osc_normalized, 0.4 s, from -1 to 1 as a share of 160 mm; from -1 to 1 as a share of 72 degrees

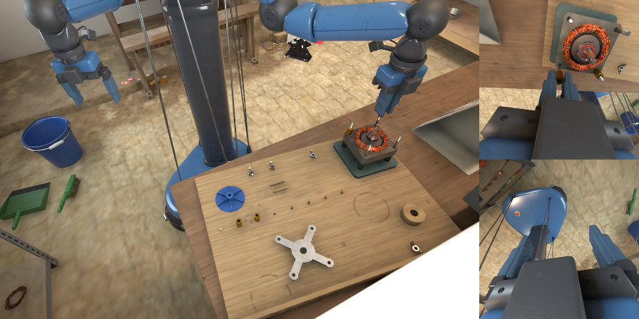R 215 -244 181, 0 0 -100, 0 -100 0, 94. L 286 510 143, 0 0 -100, 27 -96 0, 13. Base. Camera 812 155 635, -62 -3 -79, 3 100 -6

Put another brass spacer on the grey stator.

[0.000, 0.000, 0.000, 0.000, 0.000, 0.000, -1.00, -0.001, 0.000, -0.189, 0.000, 0.000, 0.000, 0.81, 0.000, 0.000, 0.000]
